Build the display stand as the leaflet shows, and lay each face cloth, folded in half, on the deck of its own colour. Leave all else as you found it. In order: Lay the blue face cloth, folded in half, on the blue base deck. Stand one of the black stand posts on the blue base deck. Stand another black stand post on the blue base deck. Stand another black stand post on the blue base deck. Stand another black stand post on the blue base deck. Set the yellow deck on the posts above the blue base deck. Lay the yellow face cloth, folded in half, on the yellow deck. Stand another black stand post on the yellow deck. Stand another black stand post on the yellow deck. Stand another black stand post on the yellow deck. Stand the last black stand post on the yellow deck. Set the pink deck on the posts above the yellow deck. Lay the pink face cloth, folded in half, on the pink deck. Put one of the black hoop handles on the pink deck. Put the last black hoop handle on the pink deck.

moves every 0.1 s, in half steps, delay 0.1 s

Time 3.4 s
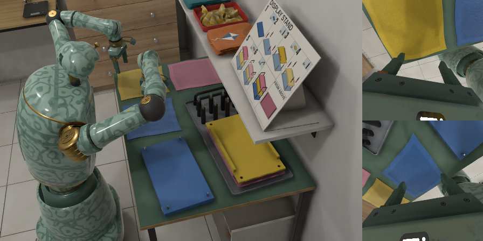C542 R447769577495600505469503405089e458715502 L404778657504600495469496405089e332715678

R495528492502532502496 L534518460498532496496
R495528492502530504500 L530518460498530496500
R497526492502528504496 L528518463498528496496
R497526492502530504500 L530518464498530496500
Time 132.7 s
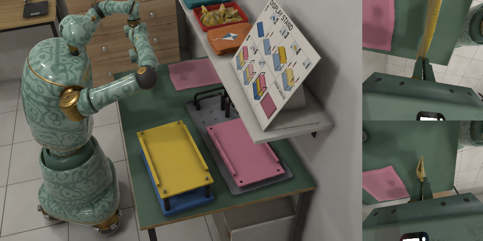C542 R434770639497598517402500479005e448722558 L423771687503598483402499478004e368737741

R518450466498498500500 L518448466
R518448466 L518450466
R518448466 L518450466500498500500
R520450464 L520450464
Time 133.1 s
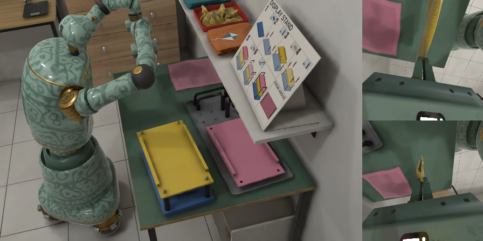C542 R439757630496599517403500478005e446716551 L428758679503598483403499477004e377729737

R520454464500498500500 L520452464
R524462459 L522462459500498498500
R527470455498498500500 L525470455
R531480450 L528480448500498500500
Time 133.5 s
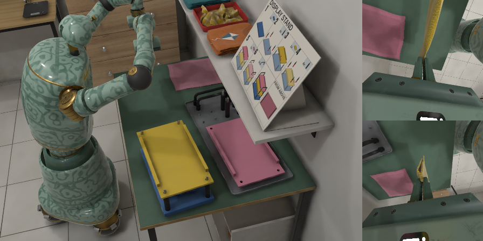C542 R444748622496598517403500477005e444711543 L433749670504598483403500476004e385721730

R534490446500498500500 L528488445
R536494442500496500500 L530492442500498498500
R536494442 L529494440500496498500
R536494444498498500500 L529496440
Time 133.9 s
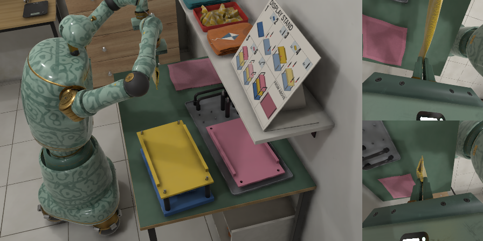C542 R452745610496598517403500474005e442711533 L440746658504599483403499475004e395717721

R536496442498498500500 L532494442500498498500
R536494442500496500500 L532494442498496498500
R536494442 L529494440
R534494444 L530496442500496500500
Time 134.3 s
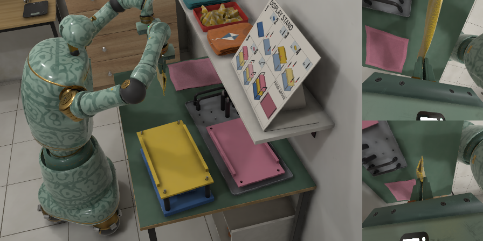C542 R460744597495598517404500473005e440711523 L447745644504598483404499473004e403714710

R534494444498498498500 L530496442
R536494442498496498500 L530494442500498498500
R536494442500496500500 L530494442500496498500
R536496444 L532494442
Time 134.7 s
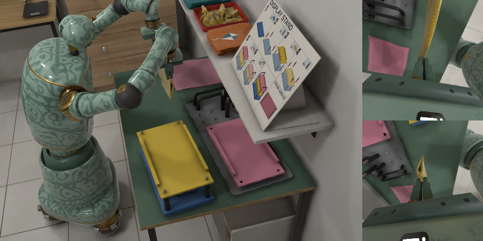C542 R468743586495599516404500471005e437711516 L453744633504599483404499471004e410712698

R536496444498498500500 L532494442500498498500
R532494446498496498500 L528494445500498498500
R529494450 L527494451500496498500
R525494457500498500500 L523496457
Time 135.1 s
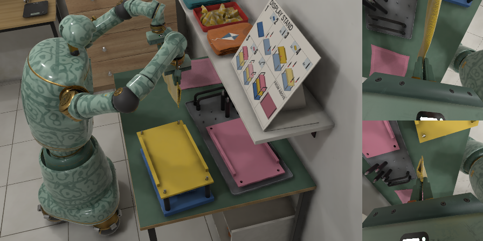C542 R477742572495598516405500469005e434711512 L461743619505599484405499469004e415711683

R524496461 L520496464
R519498470498498500500 L515496472
R514496478 L511496477500498500500
R506496485 L506496485
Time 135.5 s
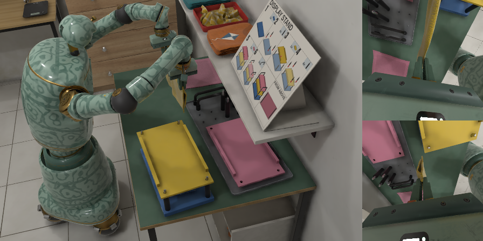C542 R482742564494598516405500468005e433711510 L466742611505599484405500468004e417711672

R503498492 L503498492500498498500
hold
R500498500
hold
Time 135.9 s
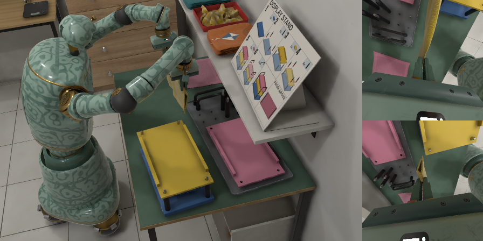C542 R483741563494599516405500468005e433711510 L467742609506598484406500467004e417711669

hold
hold
R498498500500498500500 L500498500
hold
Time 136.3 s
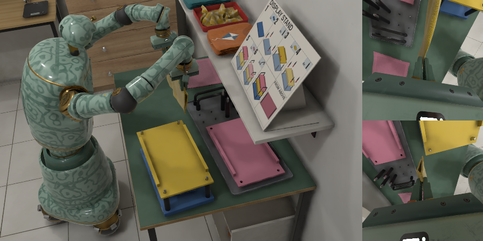C542 R483741563494599516405500468005e433711510 L467742609506598483406500467004e417711669

hold
hold
hold
hold
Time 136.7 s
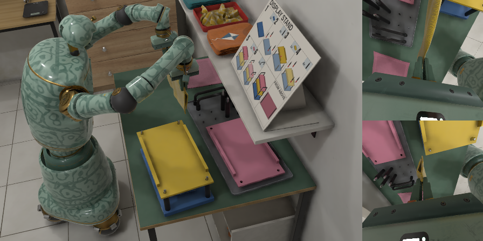C542 R483741563494599516405500467005e433711510 L467742609506598483406500467004e417711669

hold
hold
hold
hold
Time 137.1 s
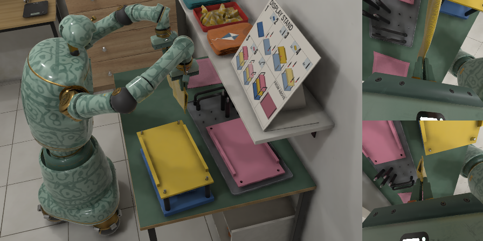C542 R483741563494599516405500467005e433711510 L467742609506598483406500467004e417711669

hold
hold
hold
B500497500
B499489500
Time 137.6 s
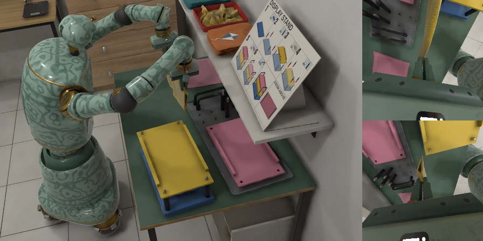C542 R483741563494599516405500467005e433711510 L467742609506598483406500467004e417711669

B499480500
B498471499
B498463499
R498500496 B498456500
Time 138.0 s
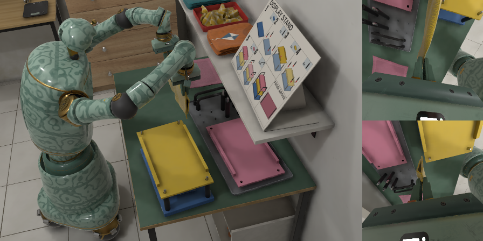C542 R484741552494599516405500468005e434711502 L468742599506598483405500467004e419711661

B497450500
B497446500
B497444499
B497443499
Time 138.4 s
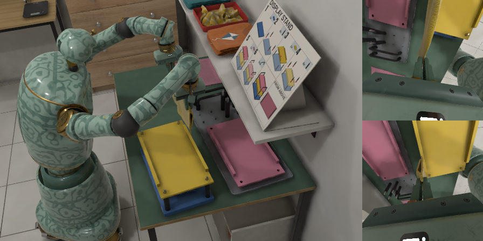C542 R488741533494599516405500468005e438711481 L472742579506598483405500467004e422711639

B497444500
B497447500
B497451499
B497457499
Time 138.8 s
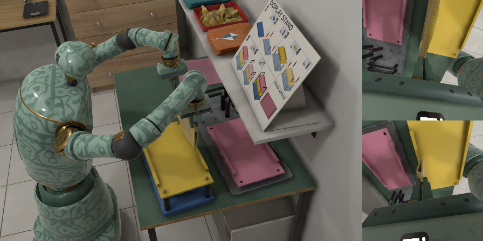C542 R492742505494598516405500468005e441711456 L476742552506598484405500468004e426711615

B498463500
B498471500
B499480500
L496498504 B500489500
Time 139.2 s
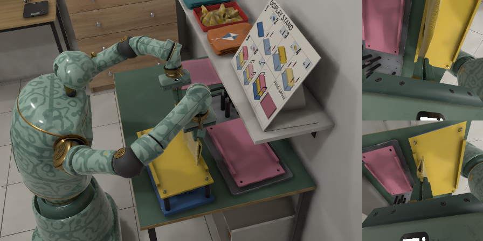C542 R494742490494598516405500468005e444711439 L478742536505599484405500468004e429711598

hold
hold
hold
hold
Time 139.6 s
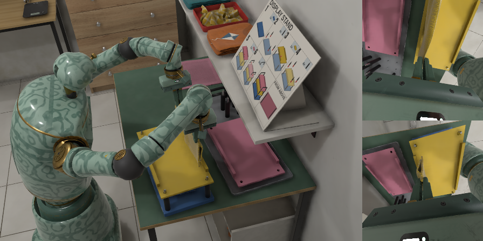C542 R495741489494599516405500468005e444711436 L479742535506598483405500468004e430711595

hold
hold
hold
hold
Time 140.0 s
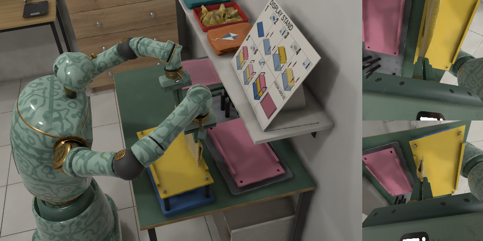C542 R495741489494599516405500468005e444711436 L479742535506598483405500468004e430711595

hold
hold
hold
hold
